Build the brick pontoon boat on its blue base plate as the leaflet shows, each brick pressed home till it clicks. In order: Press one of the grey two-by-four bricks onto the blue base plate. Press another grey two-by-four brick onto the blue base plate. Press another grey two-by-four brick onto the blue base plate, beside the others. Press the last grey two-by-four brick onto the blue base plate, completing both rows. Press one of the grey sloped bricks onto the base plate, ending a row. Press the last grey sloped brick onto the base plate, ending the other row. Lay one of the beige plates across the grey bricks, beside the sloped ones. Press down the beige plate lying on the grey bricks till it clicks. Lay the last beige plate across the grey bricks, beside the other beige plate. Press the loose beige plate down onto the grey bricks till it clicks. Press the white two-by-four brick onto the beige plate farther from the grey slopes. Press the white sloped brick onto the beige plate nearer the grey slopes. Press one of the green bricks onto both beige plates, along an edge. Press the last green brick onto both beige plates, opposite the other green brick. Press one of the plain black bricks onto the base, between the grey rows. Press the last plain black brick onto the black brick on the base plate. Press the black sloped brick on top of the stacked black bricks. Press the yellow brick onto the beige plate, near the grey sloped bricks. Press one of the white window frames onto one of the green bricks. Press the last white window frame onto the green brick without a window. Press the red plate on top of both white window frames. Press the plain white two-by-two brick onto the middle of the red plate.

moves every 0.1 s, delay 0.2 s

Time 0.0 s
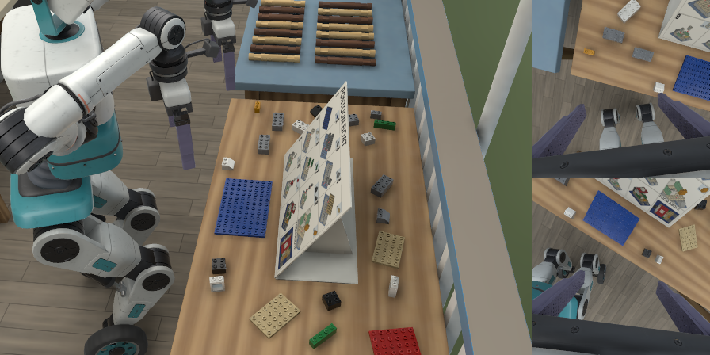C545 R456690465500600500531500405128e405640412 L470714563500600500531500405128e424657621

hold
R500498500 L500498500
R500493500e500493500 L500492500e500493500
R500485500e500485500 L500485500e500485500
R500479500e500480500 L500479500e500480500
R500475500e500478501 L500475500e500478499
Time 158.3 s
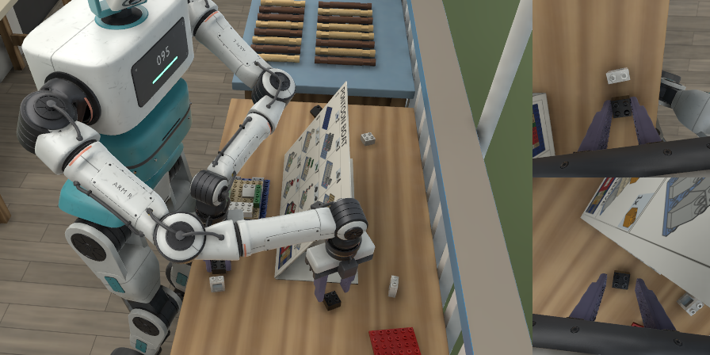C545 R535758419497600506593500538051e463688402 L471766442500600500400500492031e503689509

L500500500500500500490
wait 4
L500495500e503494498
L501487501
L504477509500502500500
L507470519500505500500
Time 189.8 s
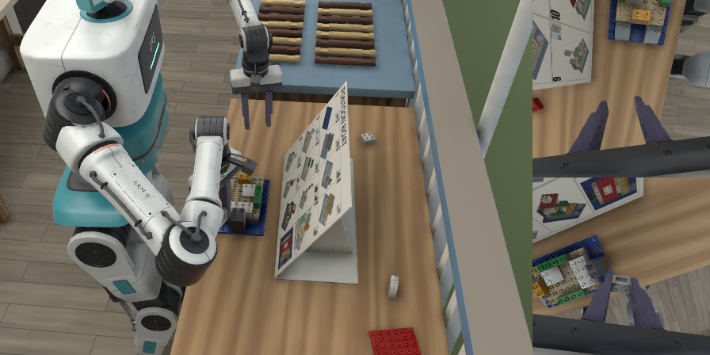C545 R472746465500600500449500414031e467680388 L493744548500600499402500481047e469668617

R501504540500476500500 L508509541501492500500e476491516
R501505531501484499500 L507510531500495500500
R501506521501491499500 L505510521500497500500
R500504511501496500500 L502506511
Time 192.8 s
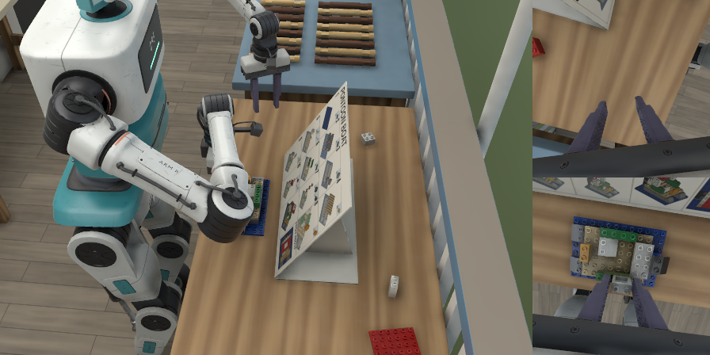C545 R473752488500600500492500400039e482685414 L498750572500600500406500467050e452664629

R500479500
R503480493500501500503
R509483478
R515488465500501500506
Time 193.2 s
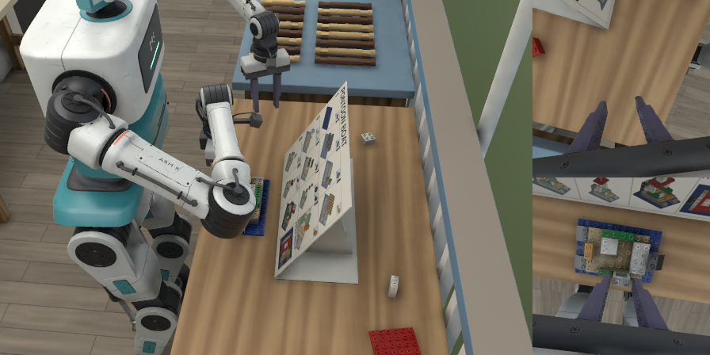C545 R473744488500600500492500400039e483682414 L498750572500600500406500467050e452664629

R519495457500502500500
R521500454499503500510
R520503453499503500500
R520504453500503500500
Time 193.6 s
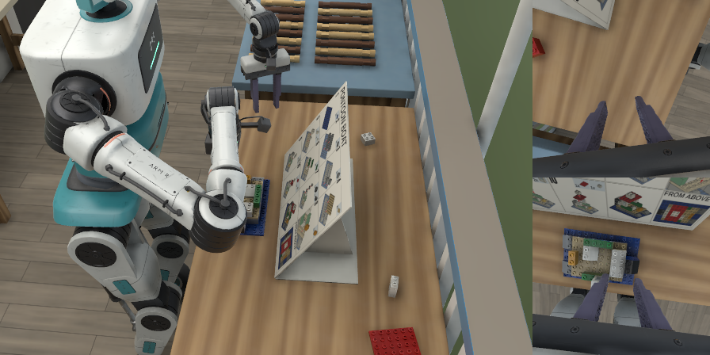C545 R479739475500600501489501401045e478676399 L498750572500600500406500467050e452664629

R521505453500503500500
R521506453499502500500
R520506454499502500500
R520506454500503500500
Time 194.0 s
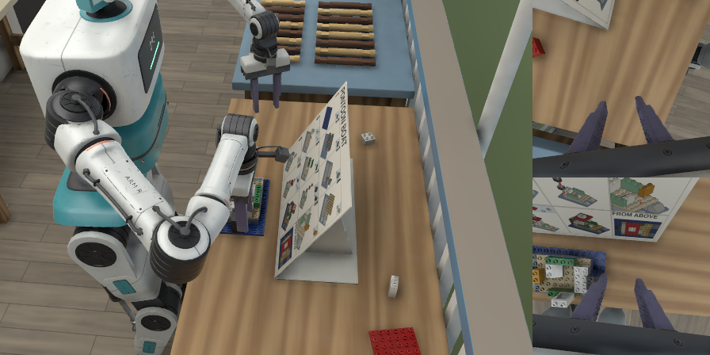C545 R488741454500600501485501401049e465671382 L498750572500600500406500467050e452664629

R521506453500503500500
R521506453499503500500
R520506454499503500500
R519505456499502499500
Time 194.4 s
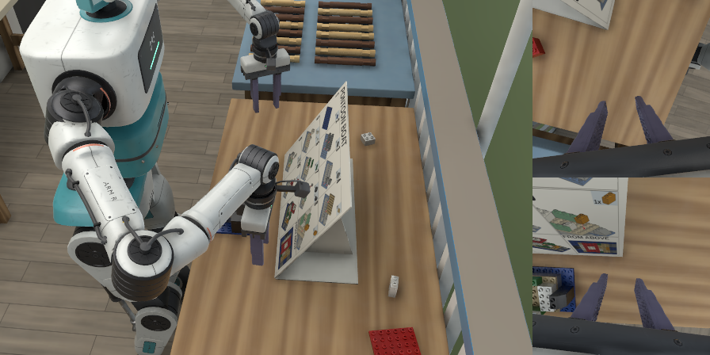C545 R497743433500600501481501402049e453668373 L498750572500600500406500467050e452664629

R518504459500502499500
R515503466500502500500
R512502474
R508501483
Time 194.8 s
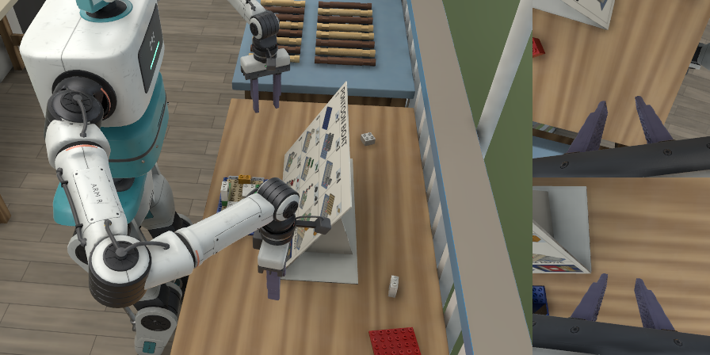C545 R506746413500600501478501403049e446666369 L498750572500600500406500467050e452664629

hold
hold
R500500500
hold
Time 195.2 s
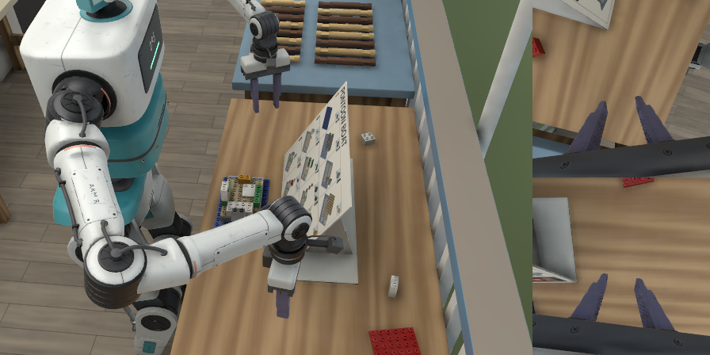C545 R509746405499600501477501403049e445665368 L498750572500600500406500467050e452664629

B505500500
B517500500
R501501500 B532500500
B541500500
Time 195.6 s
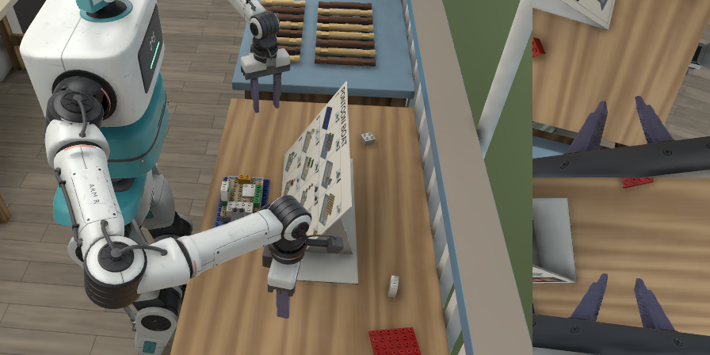C545 R510746405500600500477500403049e446665368 L499750572500600500406500467050e453664629

B540500500
B530500499
B514500499
hold
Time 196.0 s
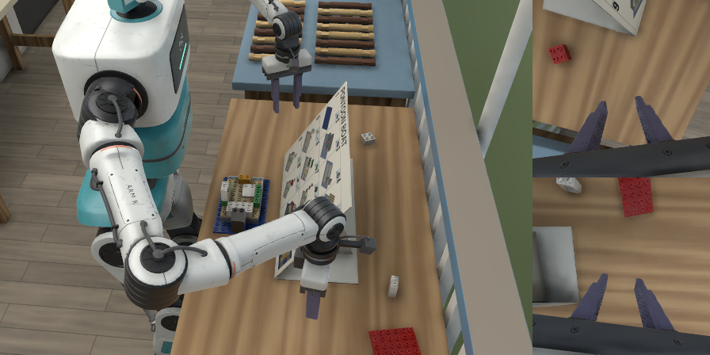C545 R526747405499600500477500403049e462665368 L515750571500600500406500467050e469664628

hold
hold
hold
hold
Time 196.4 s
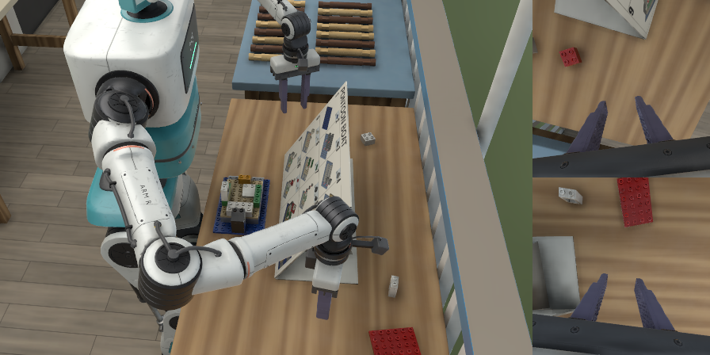C545 R529746405500600500477500403049e465665368 L518750571500600500406500467050e473664628

hold
R512501499
R525502499500500501500
R537503500500500502500
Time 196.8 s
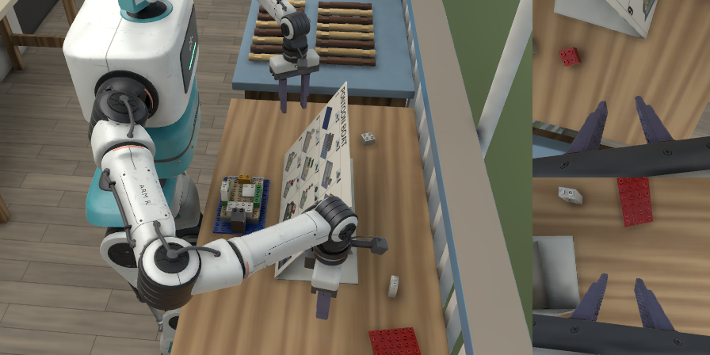C545 R529746405500600500477500403049e465665368 L518750571500600500406500467050e473664628

R545504502500500502500
R548505508501500502500
R548506515501500502500
R544508522500500502500
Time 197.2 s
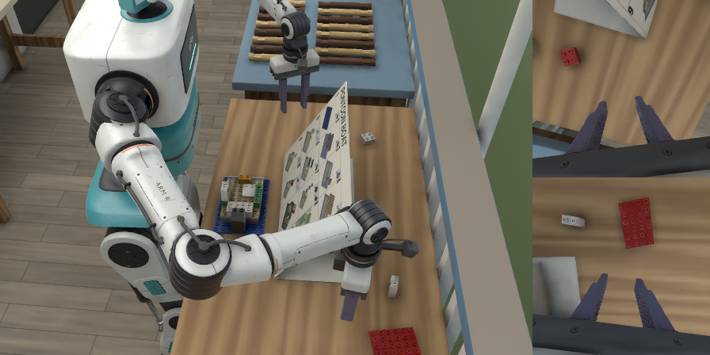C545 R544748405497600501477500403049e478669375 L518750571500600500406500467050e473664628

R539508529
R530508532499500500500
R522507532
R515506527
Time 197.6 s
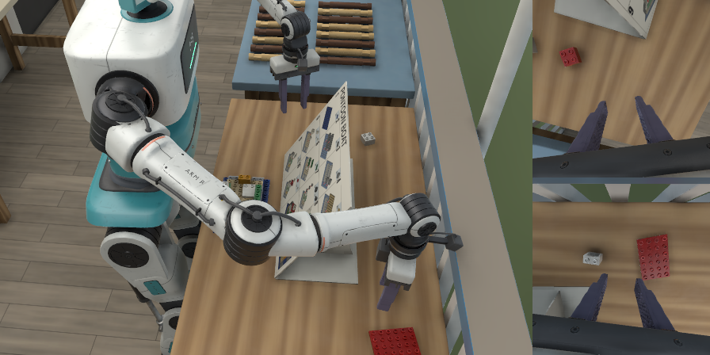C545 R563751414492600502477501403049e496672394 L518750571500600500406500467050e473664628

R509504519
R504502510
hold
hold
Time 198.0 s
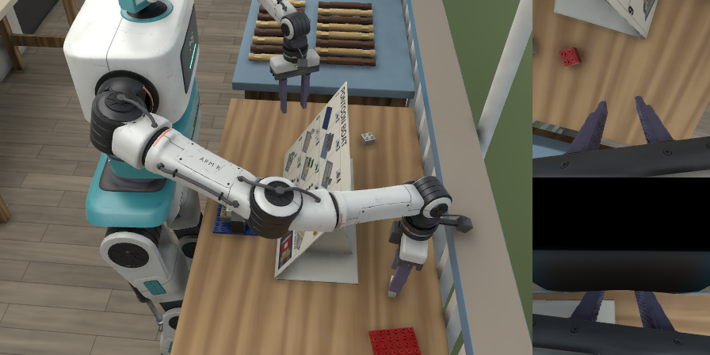C545 R570754426492600502477500403049e503673407 L518750571500600500406500467050e473664628

hold
hold
R500514499
R500527499
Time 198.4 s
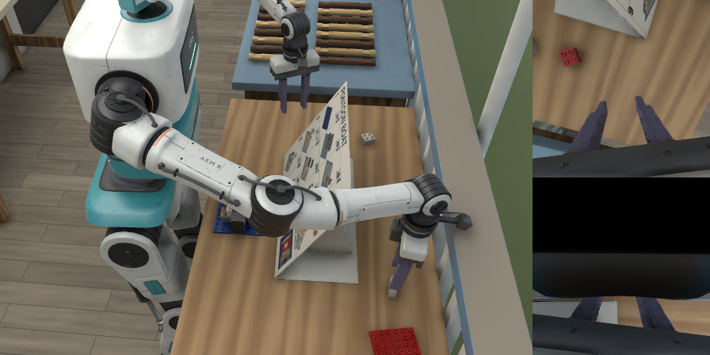C545 R570754426493600501477500403049e503673407 L518750571500600500406500467050e473664628

R500526500
R501516500
R501508500
R500505500
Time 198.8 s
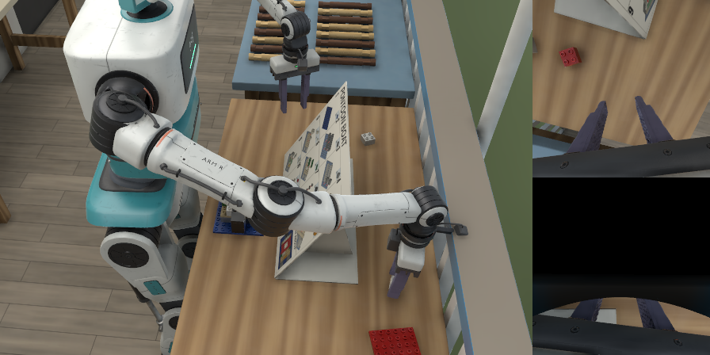C545 R570762426493600502477500403049e504677410 L518750571500600500406500467050e473664628

hold
hold
R500499500500500500460
R500499500500500500460
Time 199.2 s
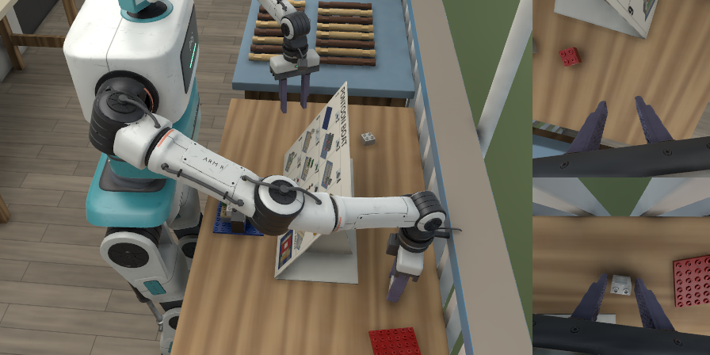C545 R570765426493600502477500403049e504678412 L518750571500600500406500467050e473664628

R500500500500500500460
hold
R500500500500500500460
R500500500500500500490
R500500500500500500490
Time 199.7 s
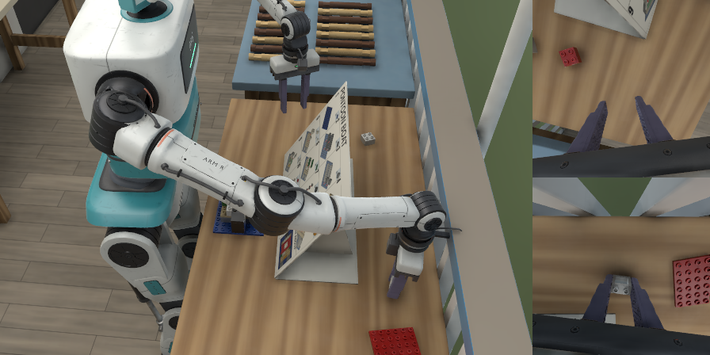C545 R570765426493600501477500403031e504678412 L518750571500600500406500467050e473664628

R500500500500500500490
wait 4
R497490495
R491481488
R480483476
R469490467501499500500
R461495466501498500500
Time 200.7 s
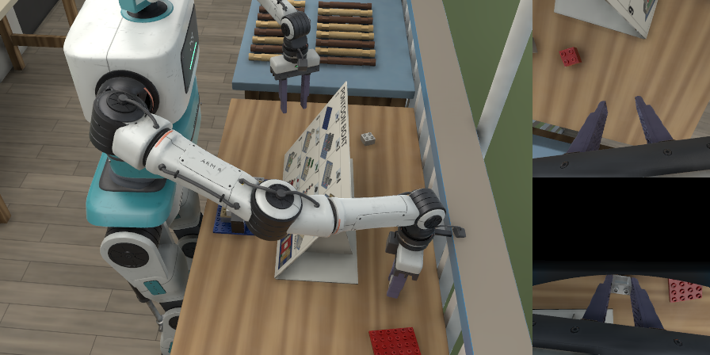C545 R569760424493600501477499403031e502676406 L518750571500600500406500467050e473664628

R456496469501498501500
R452493476500498501500
R449489483500498501500
R448487491500498502500
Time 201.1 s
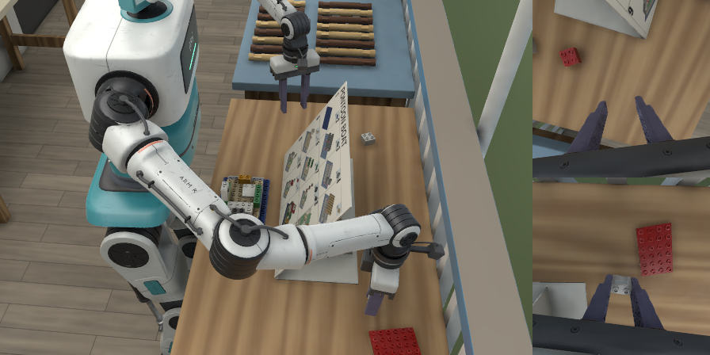C545 R553757409494600501479500402031e487674384 L518750571500600500406500467050e473664628

R447487498501498502500
R447489505501498501500
R448490511500498501500
R450492519500498502500
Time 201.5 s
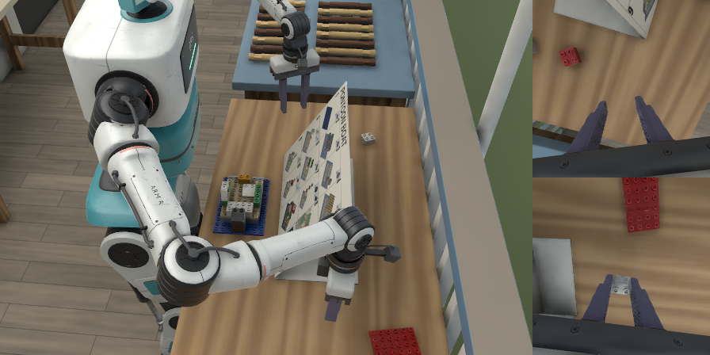C545 R530752405494600501482500402031e469668370 L518750571500600500406500467050e473664628

R454494528501498502500
R461495537501498501500
R468496543500498501500
R476497548500497501500e523509509
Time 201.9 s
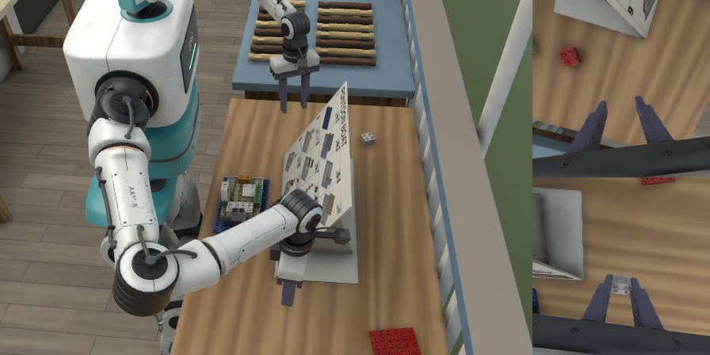C545 R508748413494600501485500401031e456664365 L518750571500600500406500467050e473664628

R482498551
R487498553501498501500
R489499554
R492500554500499500500
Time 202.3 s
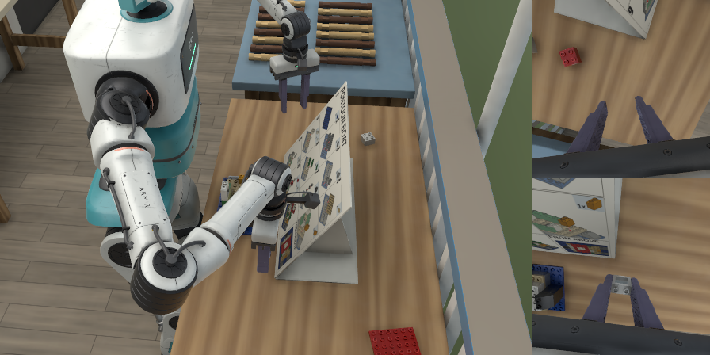C545 R497746433494600500488499401031e465668368 L518750571500600500406500467050e473664628

R495501554500499500500
R497502554501499500500
R498503554501499500500
R499504551501499500500
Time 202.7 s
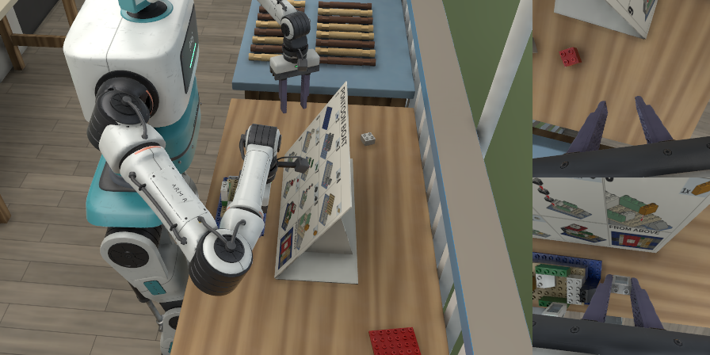C545 R493746458493600500490499400031e484678384 L518750571500600500406500467050e473664628

R500505545
R500505536
R500503526
R500501513
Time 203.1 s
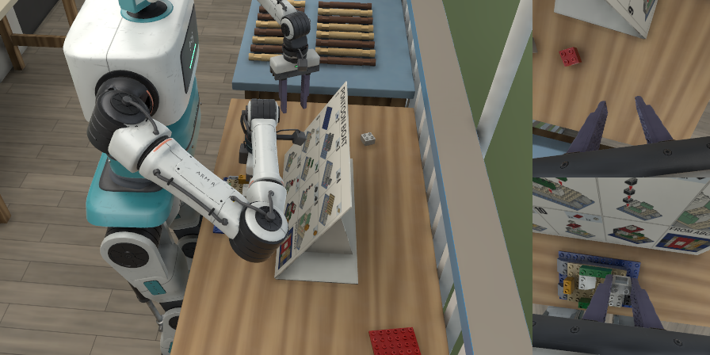C545 R493748480493600500491499400031e497685405 L518750571500600500406500467050e473664628

hold
R500500500
hold
hold
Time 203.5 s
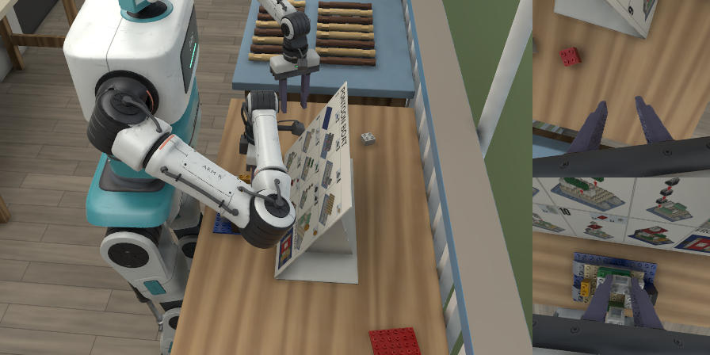C545 R493749487493600501491500400031e500687411 L518750571500600500406500467050e473664628

R500503500
R501505499
R501506499
R500506500
R499507501
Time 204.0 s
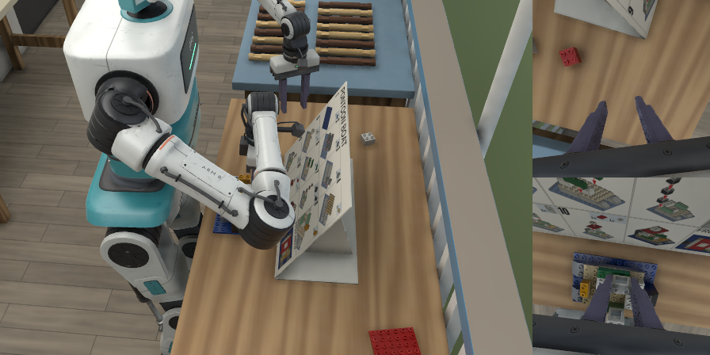C545 R493750487493600501491500400031e500687411 L518750571500600500406500467050e473664628

R499508500500499500500
hold
hold
R500503500500500500500
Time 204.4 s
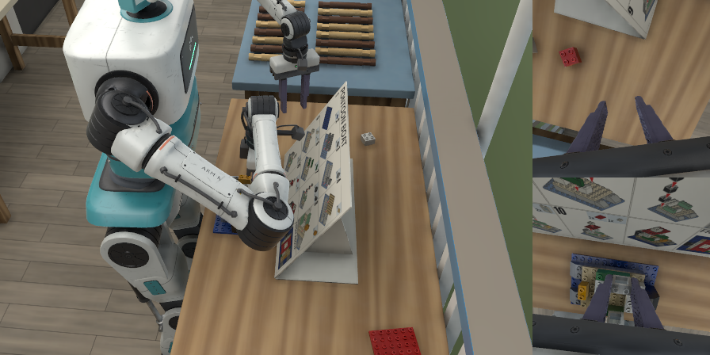C545 R493752487493600501492500400031e499688411 L518750571500600500406500467050e473664628

R500501500
R500500500
hold
hold
R500500500500500500510
R500500500500500500508
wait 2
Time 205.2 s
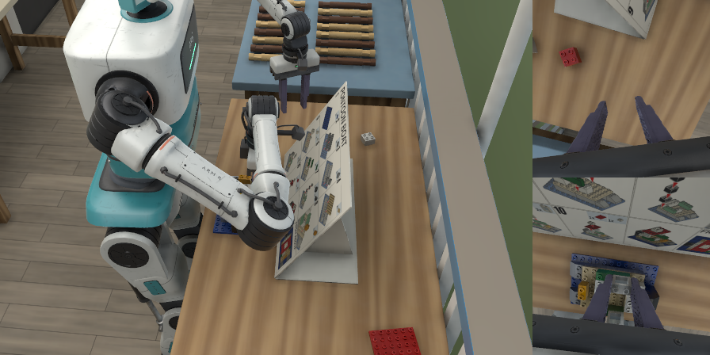C545 R493752487493600501492500400031e499688411 L518750571500600500406500467050e473664628

R500495500
R500486500
R500480500
R500479500
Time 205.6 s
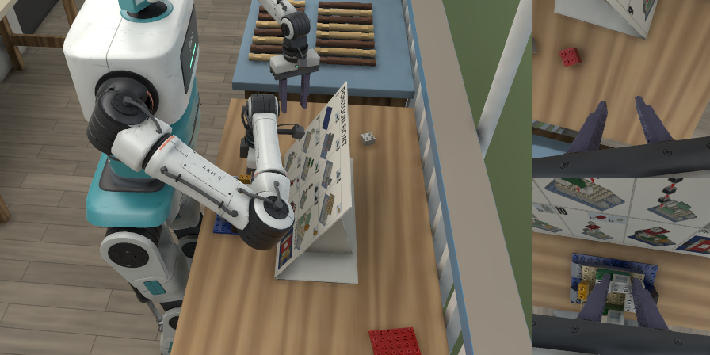C545 R493750487493600501492500400039e499688411 L518750571500600500406500467050e473664628

R500479492500501500511
R499478478500503500500
R499482464500506500525
R500488455500510500500
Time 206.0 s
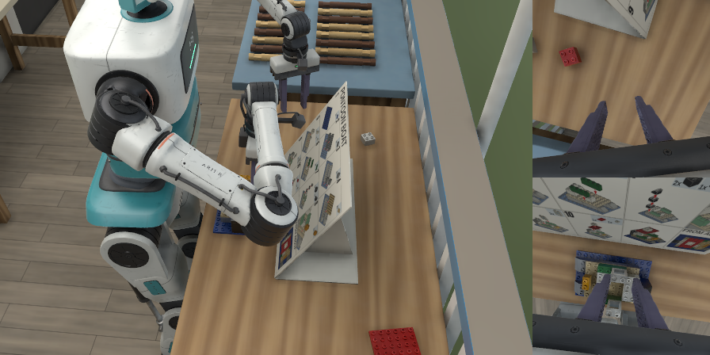C545 R493741484493600501491500400039e501683410 L518750571500600500406500467050e473664628

R501493450499513500517
R502495449499513500500
R503497448499513499513
R504499448499514499500
